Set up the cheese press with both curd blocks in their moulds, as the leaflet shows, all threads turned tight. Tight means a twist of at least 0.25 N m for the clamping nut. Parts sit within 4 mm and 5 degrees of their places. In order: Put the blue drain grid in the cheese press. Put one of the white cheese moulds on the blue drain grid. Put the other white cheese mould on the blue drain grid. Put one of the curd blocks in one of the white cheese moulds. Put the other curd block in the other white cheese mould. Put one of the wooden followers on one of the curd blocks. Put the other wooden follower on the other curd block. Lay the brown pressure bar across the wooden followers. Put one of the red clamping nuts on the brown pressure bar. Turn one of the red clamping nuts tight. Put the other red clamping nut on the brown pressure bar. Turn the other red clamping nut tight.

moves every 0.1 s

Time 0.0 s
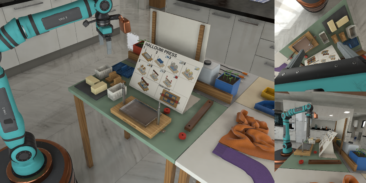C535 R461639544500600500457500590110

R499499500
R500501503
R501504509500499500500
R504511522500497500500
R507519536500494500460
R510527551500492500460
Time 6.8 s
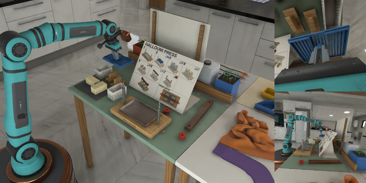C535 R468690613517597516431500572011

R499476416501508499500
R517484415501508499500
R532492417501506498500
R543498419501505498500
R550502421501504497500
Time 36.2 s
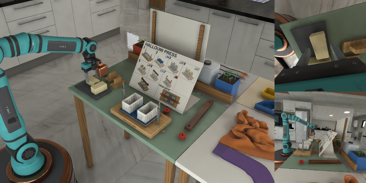C535 R431713585500600500568500574066

hold
R500499499500500500495
hold
R500499500500500500495
hold
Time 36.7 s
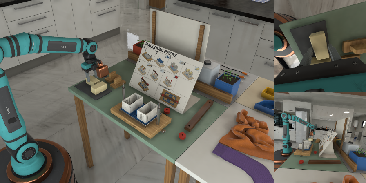C535 R431713585500600500568500574052

R499499500500500500495
hold
R499499499500500500495
hold
hold
R499498499
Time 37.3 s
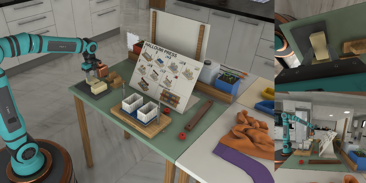C535 R431713585500600500568500574046

R500492499500500500495
R500483498500499500500
R504465495500497500500
R508450490500494500500
R517438481500488500500
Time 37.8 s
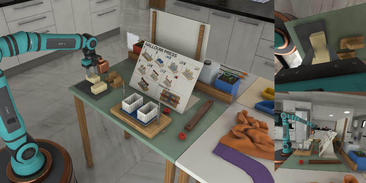C535 R432704583500600500565500576045

R525435472500483500504
R533439463500477500500
R539446458500474500500
R543454454500471500500
R545461451500469500500
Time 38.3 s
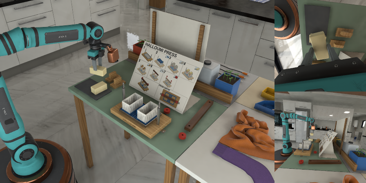C535 R445682570499600500539500592045

R547466449499467499500
R548469447499467499500
R549471447499466499500
R549472447500466500500
R549472447500466500500
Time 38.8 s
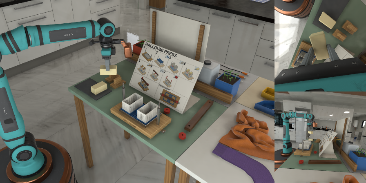C535 R464671550499600500495500600045

R549473447500466500500
R549476447500466499500
R549479446500466499500
R550489446500466499500
R549500447499466500500
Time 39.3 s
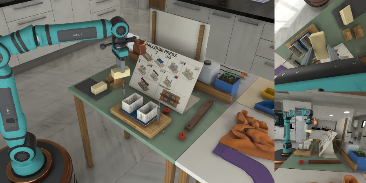C535 R483663530500600501452499588045

R545520451499469500500
R538538458499473500500
R528553469500480499500
R518559480500487499500
R509552490
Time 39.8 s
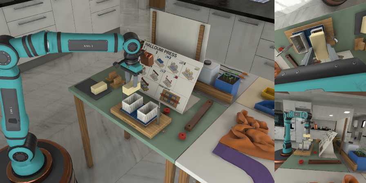C535 R496679516500600500428500570045

R503539496
R500523499
hold
hold
hold
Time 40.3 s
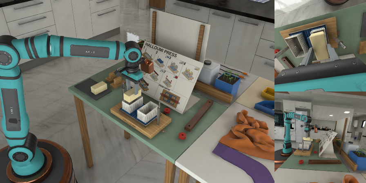C535 R496688516500600500427500569045

hold
R499499500
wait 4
R498498501
hold
hold
R498499501
R498501501500501500500
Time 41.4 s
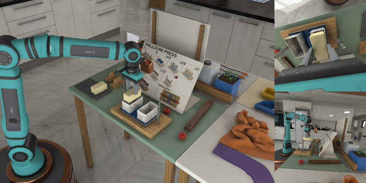C535 R496688516500600500427500569045

R498504501
R499506501
R499511501
R499516500
R499520500
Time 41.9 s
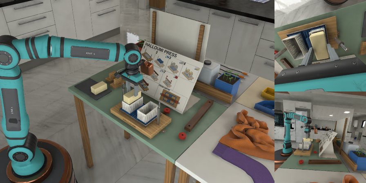C535 R496692516500600500428500569045

R499522500
R499518500
R499514500
hold
hold
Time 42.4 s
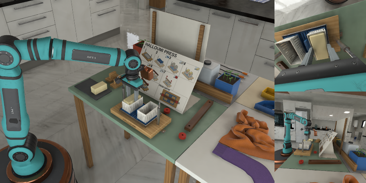C535 R496699516500600500428500569045

hold
hold
R499499500500500500514
hold
hold
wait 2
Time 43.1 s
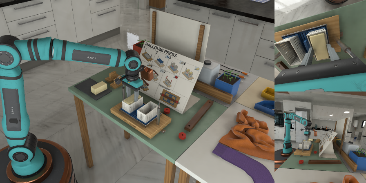C535 R496699516500600500428500569056

hold
R499497501
R499491501
R498481501
R498463502
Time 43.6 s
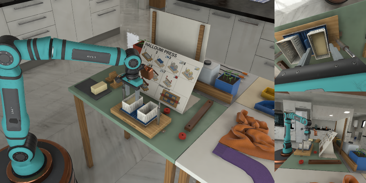C535 R496696516500600500428500569059

R496446504
R492433512
R487431521
R481446534
R475468546500501500508
